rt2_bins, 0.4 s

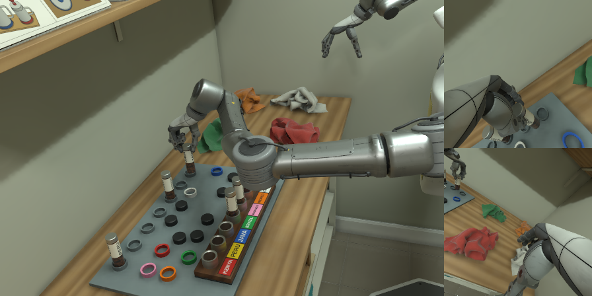R 471 -400 1101, 0 0 -100, 100 0 0, 104, tips 9 -10 133, 25 112 135, 7 113 135, -11 113 131. L 830 130 939, 1 0 -100, -99 -14 -1, 21, tips 16 -32 134, 26 -70 135, 7 -70 135, -11 -44 63. Base. Camera 64 1085 1602, 48 -73 -49, -86 -49 -12

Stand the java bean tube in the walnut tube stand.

0 128 128 128 128 128 128 0 128 128 128 128 128 128 128 128 128 128 128 128 72 179 143 128 128 128 238 128 132 130 128 126 129 128 126 129 128 127 127 128 128 128
